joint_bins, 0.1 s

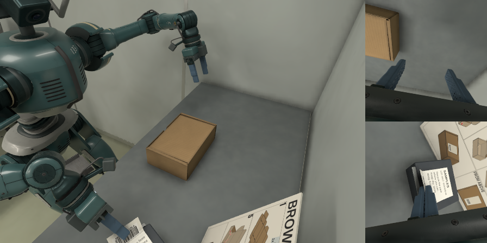R joints 82 75 -86 124 -124 61 -10, 493 -305 105, 63 4 -77, 72 -41 57, 0. L joints 107 67 -90 108 -89 86 -148, 483 318 201, 34 -5 -94, 16 99 0, 78. Torso joints 332. Base. Camera 687 -493 596, -26 75 -60, 94 34 3

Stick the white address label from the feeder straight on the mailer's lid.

128 128 128 128 128 128 128 1 128 128 128 128 128 128 128 180 128 128 128 128
